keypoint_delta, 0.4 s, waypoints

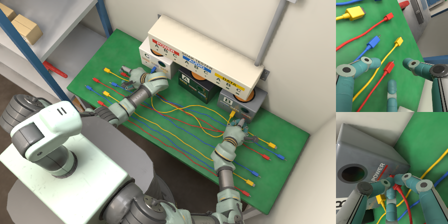R 272 1317 486, 45 49 75, -26 87 -42, 3, tips 0 -3 145, 11 6 146, -12 6 147. L -244 1327 728, -68 57 46, -48 -82 31, 44, tips 0 30 146, 26 -15 146, -26 -15 146. Base. Camera 1372, -3 93 38, 100 3 0

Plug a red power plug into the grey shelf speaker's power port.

R504499504501495503499503499t500513493i479489486m524489484 L500500501498497501503505498t500500500i501500500m499500500 B500500500
